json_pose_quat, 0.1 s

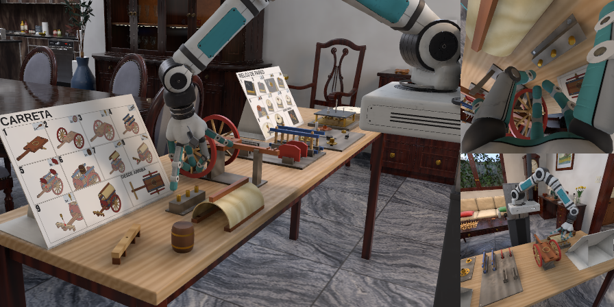R 571 258 905, -1 -31 -95, 99 -16 4, 18, tips 0 -17 147, 112 -36 130, 10 14 146, -10 14 146, -112 -36 130. Base. Camera -82 1272 1276, 46 -85 -27, -88 -48 3
{"arm": {"position": [0.571, 0.258, 0.905], "rotation": [0.115, 0.755, 0.636, -0.107], "gripper": 0.018, "thumb": [0.000, -0.017, 0.147], "index": [0.112, -0.036, 0.130], "middle": [0.010, 0.014, 0.146], "ring": [-0.010, 0.014, 0.146], "little": [-0.112, -0.036, 0.130]}, "base": [0.000, 0.000, 0.000]}

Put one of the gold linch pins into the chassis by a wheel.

{"arm": {"position": [0.570, 0.259, 0.877], "rotation": [0.112, 0.729, 0.663, -0.124], "index": [0.112, -0.036, 0.129], "middle": [0.010, 0.013, 0.146], "little": [-0.114, -0.037, 0.128]}}
